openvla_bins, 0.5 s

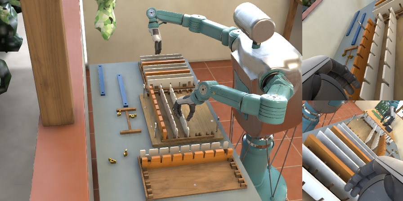R 35 -301 2283, -2 82 57, 17 56 -81, 19, tips 15 30 124, 23 63 125, 6 64 126. L 146 72 1681, -4 83 56, 83 34 -44, 28, tips 15 -25 125, 24 -68 125, 6 -68 125. Base. Camera 1933, 2 -83 -56

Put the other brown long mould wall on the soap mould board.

128 128 128 128 128 128 51 128 128 128 128 128 128 128 128 128 131 168 71 126 193 169 75 128 128 128 128 128 128 128 128 128 128 128 128
